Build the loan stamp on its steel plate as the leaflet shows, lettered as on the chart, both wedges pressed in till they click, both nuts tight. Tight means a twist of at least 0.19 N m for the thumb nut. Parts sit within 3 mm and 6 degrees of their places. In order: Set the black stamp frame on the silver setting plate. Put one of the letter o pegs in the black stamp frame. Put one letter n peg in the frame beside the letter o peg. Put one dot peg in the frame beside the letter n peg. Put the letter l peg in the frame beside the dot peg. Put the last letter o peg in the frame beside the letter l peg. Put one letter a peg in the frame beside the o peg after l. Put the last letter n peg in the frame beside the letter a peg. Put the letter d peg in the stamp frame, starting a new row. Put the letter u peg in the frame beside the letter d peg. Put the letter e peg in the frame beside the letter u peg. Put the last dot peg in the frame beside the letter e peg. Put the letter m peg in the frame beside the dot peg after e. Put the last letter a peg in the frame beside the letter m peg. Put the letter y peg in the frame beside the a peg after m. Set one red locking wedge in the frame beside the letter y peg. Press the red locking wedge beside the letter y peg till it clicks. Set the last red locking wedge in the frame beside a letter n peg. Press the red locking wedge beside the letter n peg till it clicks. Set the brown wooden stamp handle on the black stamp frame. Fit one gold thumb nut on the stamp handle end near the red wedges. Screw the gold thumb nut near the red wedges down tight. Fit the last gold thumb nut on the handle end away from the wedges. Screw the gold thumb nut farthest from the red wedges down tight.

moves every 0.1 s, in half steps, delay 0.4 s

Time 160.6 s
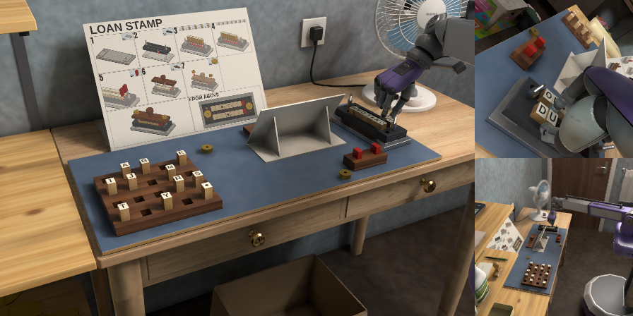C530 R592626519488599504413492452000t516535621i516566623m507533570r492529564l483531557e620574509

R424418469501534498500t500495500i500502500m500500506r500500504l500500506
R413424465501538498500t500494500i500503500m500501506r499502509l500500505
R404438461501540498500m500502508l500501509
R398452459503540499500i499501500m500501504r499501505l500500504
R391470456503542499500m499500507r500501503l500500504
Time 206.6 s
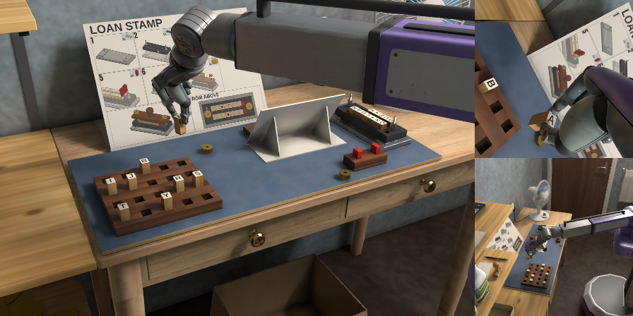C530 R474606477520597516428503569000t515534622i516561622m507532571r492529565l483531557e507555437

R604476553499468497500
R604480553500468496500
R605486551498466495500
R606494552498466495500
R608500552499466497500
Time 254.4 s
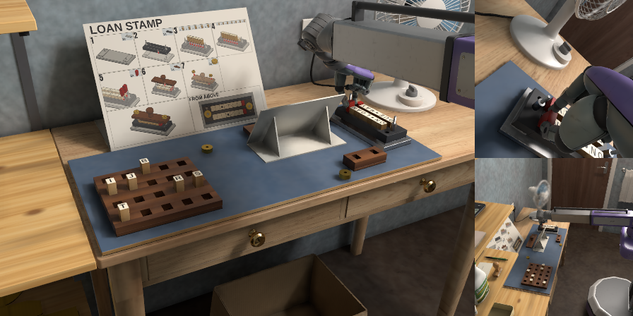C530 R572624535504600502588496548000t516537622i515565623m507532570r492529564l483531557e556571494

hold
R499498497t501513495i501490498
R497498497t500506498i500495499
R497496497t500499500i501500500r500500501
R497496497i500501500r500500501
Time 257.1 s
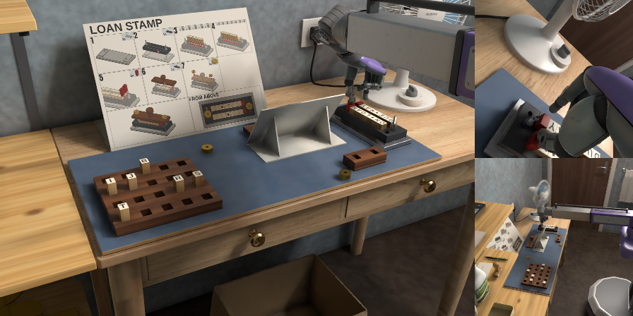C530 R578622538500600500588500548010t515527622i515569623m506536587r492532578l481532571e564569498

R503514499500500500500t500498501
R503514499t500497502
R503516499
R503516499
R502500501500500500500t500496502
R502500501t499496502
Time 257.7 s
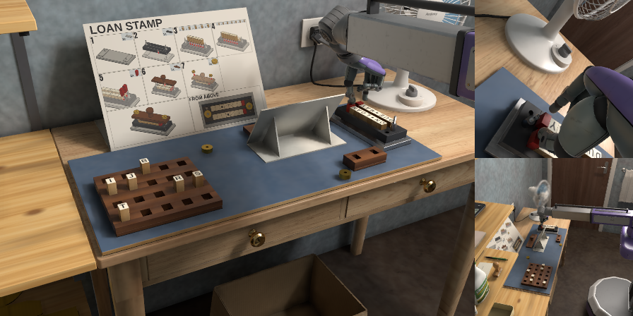C530 R578622538499600500588501548009t515528621i515569623m506536587r492532578l482532570e564569498

Rt499496502
Rt500497501
hold
hold
R502502496500500496500
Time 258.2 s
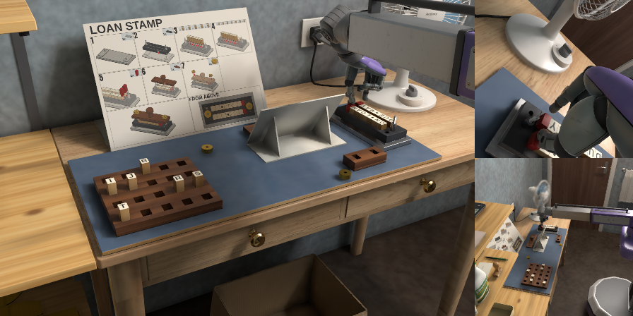C530 R578622538499600500587501548011t515527623i515569623m506536587r492532578l482532570e565569498

R502496496t500493500i500504500
R502484496t500488500i500507500
R499470497501496498500t500485499i500509500
R485460494500486500500t500495499
R471462491500476500500t500501499
R460474488500466500500
R456484486500462500500t500502500
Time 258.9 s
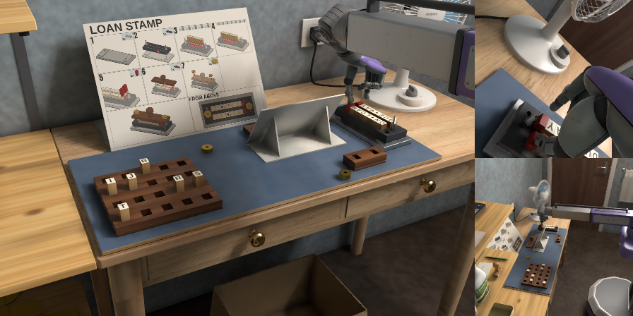C530 R578620538501600500587499549022t515518623i515573623m506537587r492532578l482532570e564568498

R454490486500460500500
R454494486500458500500
R451496487499458502500
R453496488499458502500
R453494488501460503500
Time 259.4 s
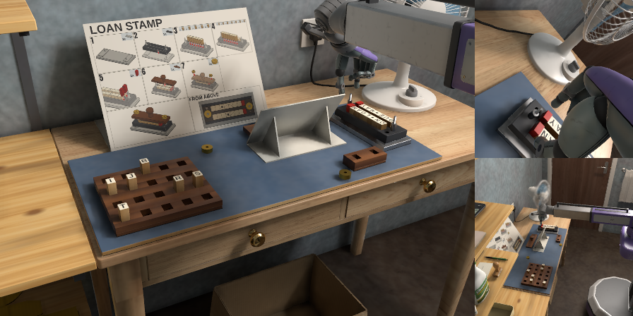C530 R570614536501600500573499569025t515517622i515578623m506537587r492532578l482532570e561562492

R454494486502460501500
R454496486500460500500
R454498486499458502500
R453500488499458502500
R453500488499460502500
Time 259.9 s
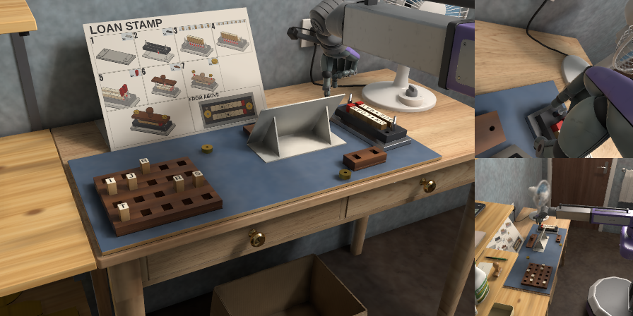C530 R557613533501600500544500590025t515517622i515578623m506537587r492532578l482532570e558561484

R455504488499460502500
R454506486499460502500
R456506486501460503500
R454506486501458503500
R456510486499458502500
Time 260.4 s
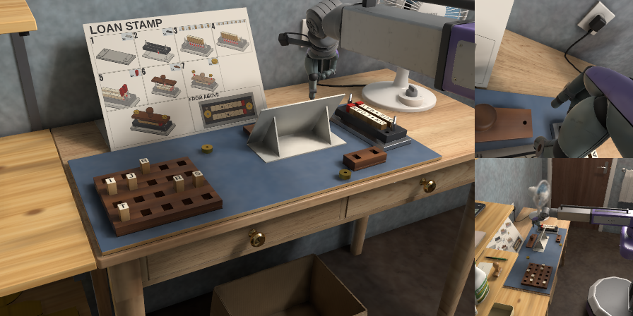C530 R544614530502600500506500600025t515517622i515578623m506537587r492532578l482532570e556561479

R458514487500460500500
R463522489500464500500
R471528491499470502500
R484520496499480502500
R494506498
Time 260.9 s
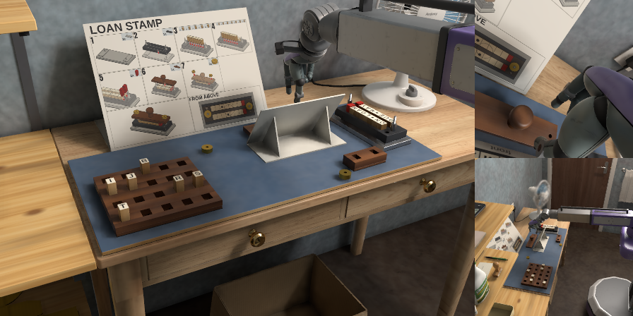C530 R533616527501600500475500597025t515517622i515578623m506537587r492532578l482532570e555563478

hold
hold
hold
hold
hold
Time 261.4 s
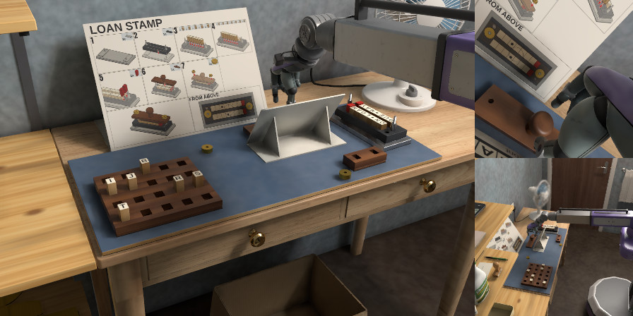C530 R528621526501600500457500590025t515517622i515578623m506537587r492532578l482532570e554567480

R503498497
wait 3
R503510499
R503522499499500502500
R502532501
R502528501
R503518499
hold
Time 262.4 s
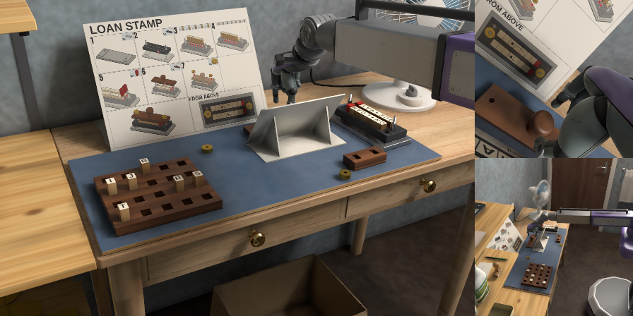C530 R528621526501600500458500591025t515517622i515578623m506537587r492532578l482532570e554568479

hold
hold
Rt500502500i499497500
Rt500503500i499495500
Rt500503500i500495500
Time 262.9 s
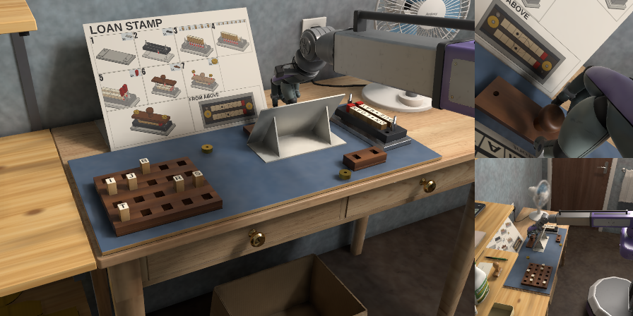C530 R528627526500600500458500591025t515517622i515578623m506537587r492532578l482532570e554573480

Rt500503500i500494500
Rt500503500i500498500
Rt500504500
Rt500504500
Rt500504500
Rt500504500
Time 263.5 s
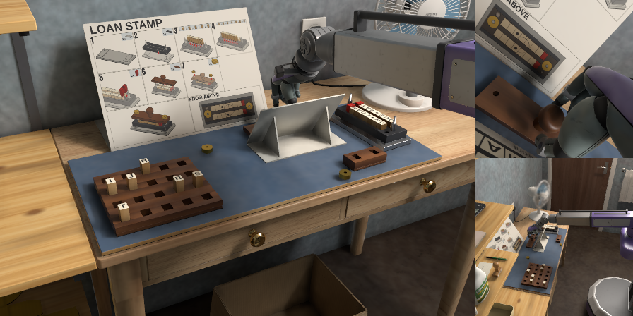C530 R528627526500600500458500591019t515520622i515573623m506537587r492532578l482532570e554573480

Rt500501500
Rt500506498i501486498m500499499r500499499
Rt501513496i503479497m501498496r500499496l501499497
Rt502520494i504474495l502499496
Rt502522493i503478495m500498496r500499496
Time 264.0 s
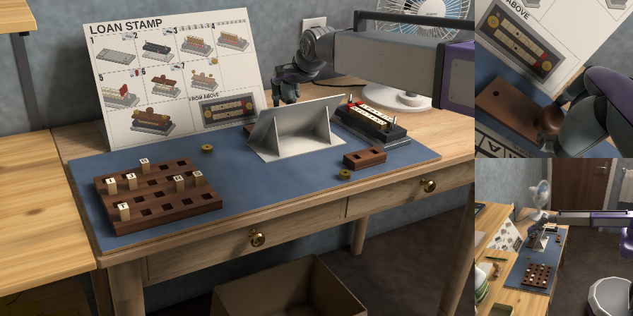C530 R528627526500600500458500591015t515525622i515574623m506537587r492532578l482532570e554573480

Rt502522493m500498496r500499496l502500496
Ri502481495m500498496r500499496l501499496
Rm500499496r500499496l501499496
Rm500499496r500499496l501499496
Rm500499496r500499496l501500497
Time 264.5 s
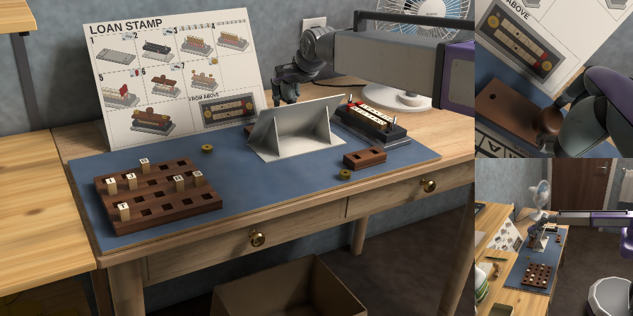C530 R528627526500600500458500591012t515523622i515568623m506534582r492531573l483531566e554573480

R503492499m500499496r499499496l501500498
R504464500t503521493m500499496r499499496l500501498
R510432502500502500500
R526420506500508500500m500500497r500500496l500501499
R540430512500516500500
R546446514500526500500
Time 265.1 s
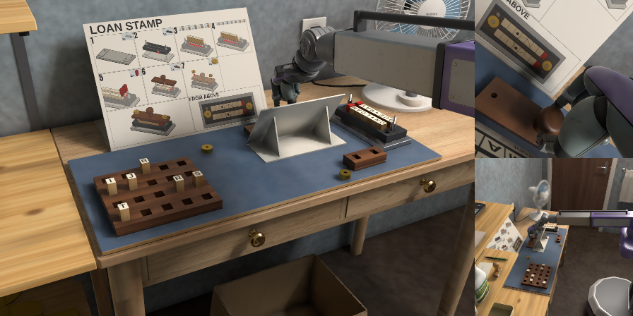C530 R528627526500600500458500591011t515524622i515568623m507532576r492529568l483530560e554573480

R545462512500534500500m500501498l501500500
R542468508500538500500
R541472506500540500500
R543472507500540500500
R543474507501540498500
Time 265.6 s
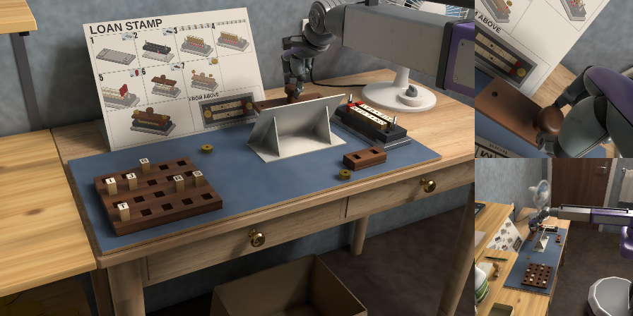C530 R535612528500600500467501594011t515524622i515568623m507532572r492529565l483531557e558560480

R545476505501538498500
R546482504501538498500
R549488501500540500500
R550492499500540500500
R551496497500540500500
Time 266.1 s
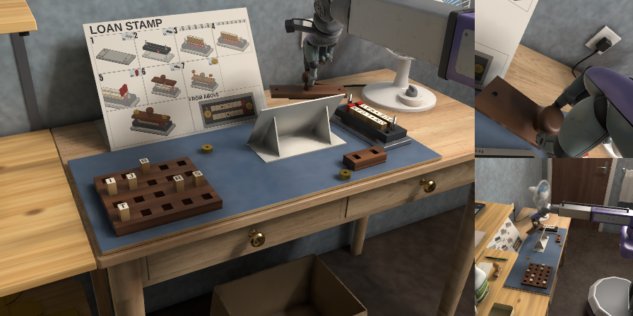C530 R546605530500600500503500600012t516524622i515568623m507533570r492529564l483531557e560553479

R551498497501538498500
R550500494501538498500
R550500494501540498500
R549500492498540499500
R549500490498538499500
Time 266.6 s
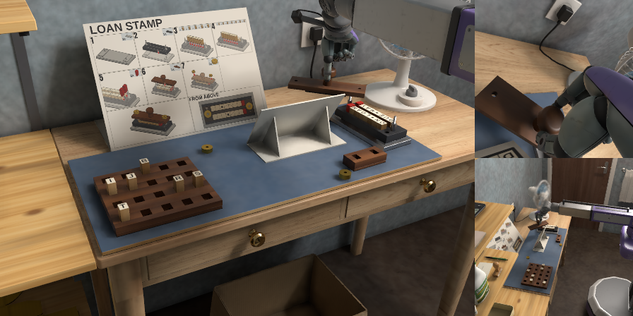C530 R557603530499600500533501594012t516524622i515568623m507533570r492529564l483531557e562552480

R548498487500538500500
R548498487501538498500
R549500485498540499500
R547504485498538499500
R543512485500532500500
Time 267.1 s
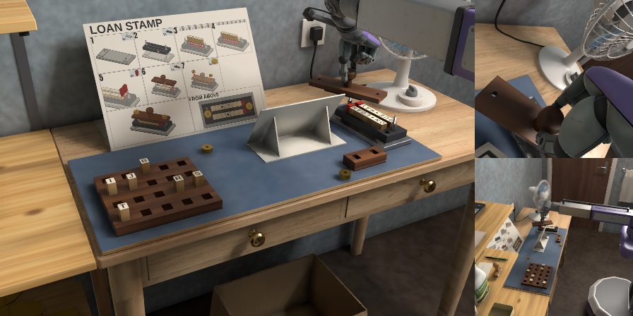C530 R569604529500600499563501578012t516524622i515568623m507533570r492529564l483531557e564552482

R538518487500524500500
R523514490498514499500
R510504496
hold
hold
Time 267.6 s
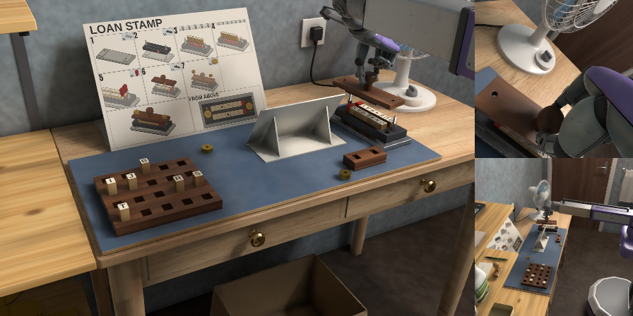C530 R580605526500600500584500554012t516524622i515568623m507533570r492529564l483531557e568554484

R503502499499500502500
R503506497497502503500
R503504497497502503500
hold
hold
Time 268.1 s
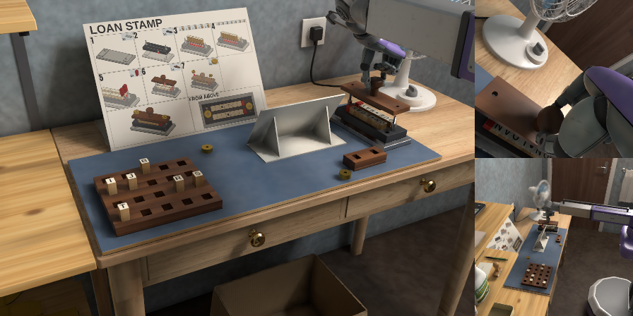C530 R583607525500600499587501549012t516524622i515568623m507533570r492529564l483531557e569555485

hold
R500500500499498502500
R500504500
R500508500
R501508498
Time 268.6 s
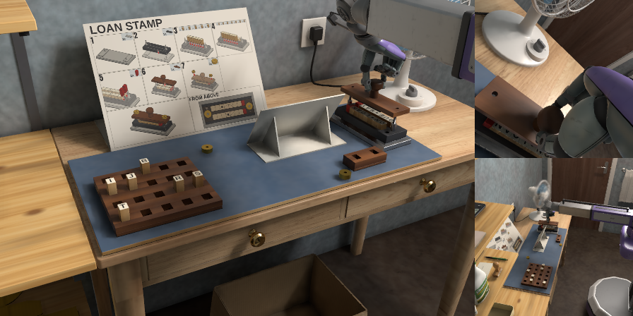C530 R583608525498600497588503548012t516524622i515568623m507533570r492529564l483531557e570556485

R501510498
R503510499
R503510499
R503510499
R501510498
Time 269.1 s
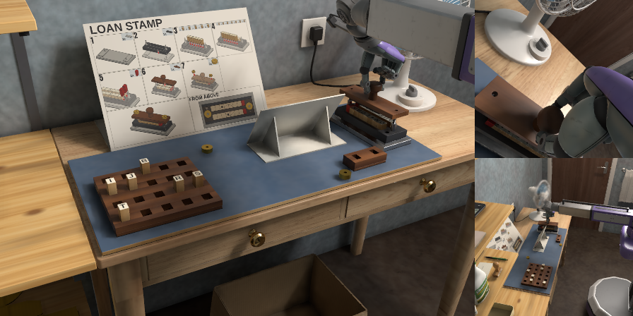C530 R583610525498600497587504549012t516524622i515568623m507533570r492529564l483531557e570557486

R501508498
R501508498
R503508499
hold
R501500498
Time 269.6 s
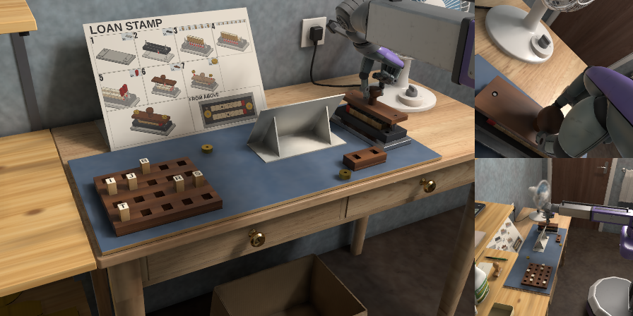C530 R583613525498600497587504549012t516524622i515568623m507533570r492529564l483531557e570560486

R501500498
Rt501521493
R501498498
hold
hold
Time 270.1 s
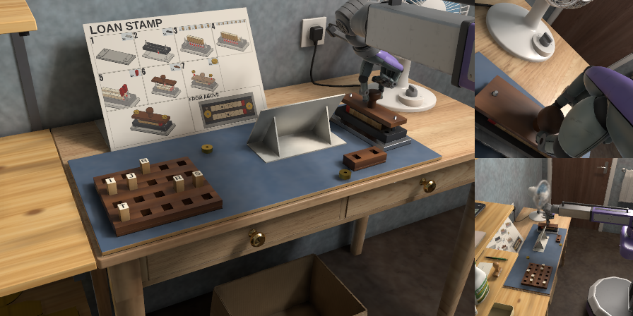C530 R583615525498600497587504549011t516524622i515568623m507533570r492529564l483531557e570562486

R503498499
hold
hold
Rt501516495i502485497
Rt500506499i500495500
Rt500499500i500501500r500500501l500500501
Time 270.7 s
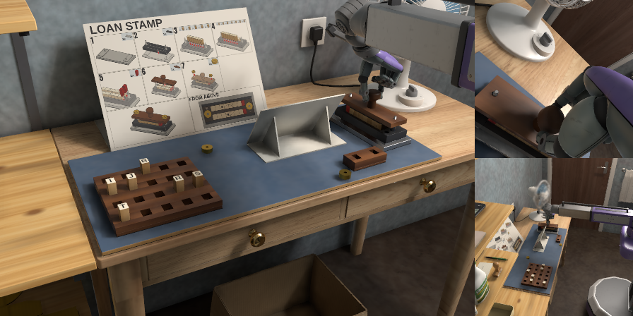C530 R583615525498600497587504549011t515524622i515568623m507533570r492529564l483531557e570562486

Rr500501500l500501500
Rt500499500r500500499l501500500
Ri500501500r500500499l501500500
Rt500498500i500503500
Rt500494500i500507500m500500504r500500503l500500502
Rt500495500m500501506r499501507l499501505
Rt500498500m500502511r499501505l500501510
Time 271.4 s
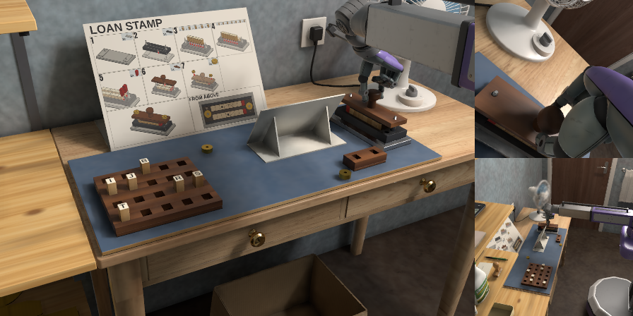C530 R583615525498600497587504549015t515521622i515571623m507533570r492529564l483531557e570562486

Rm500502507r499502509l500501507
Rm499503505r500501503
Rm499501503r500501503l500501502
Rm500501503r500501503l500501502
Rl500501502
Rm500501502l500500504
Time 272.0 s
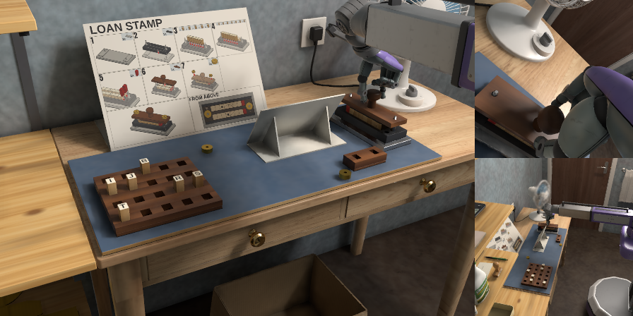C530 R583615525498600497587504549023t515517622i515577623m507534580r492530573l482531564e570562486

Rm500500502r500500501l500500504
hold
Rm500500502
hold
hold
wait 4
